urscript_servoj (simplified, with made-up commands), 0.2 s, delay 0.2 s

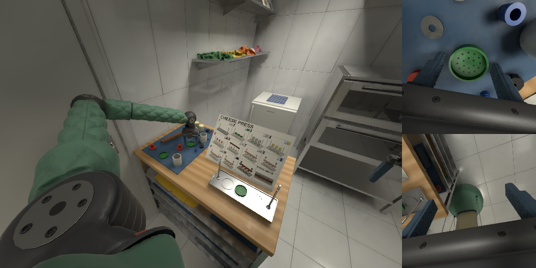R joints 92 53 -81 118 -84 98 -114, 670 -213 1200, 0 0 -100, 0 -100 0, 110. L joints 97 80 -117 102 -93 70 56, 652 636 925, 0 0 -100, 57 -82 0, 74. Torso joints 764. Base. Head 42 34. Camera 128 62 1541, 61 55 -57, 67 -74 0
right: servoj([1.6142, 0.9233, -1.4207, 2.0654, -1.4638, 1.7165, -1.9888])
right: rq_move(0)
left: servoj([1.6881, 1.4031, -2.0363, 1.7728, -1.6276, 1.2207, 0.9789])
left: rq_move(84)
set_torso([0.764])
set_base([0.000, 0.000, 0.0000])
set_head([0.7328, 0.5970])

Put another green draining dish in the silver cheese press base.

left: servoj([1.6872, 1.4029, -2.0358, 1.7739, -1.6269, 1.2203, 0.9800])
left: rq_move(126)
set_base([0.000, 0.000, 0.0001])
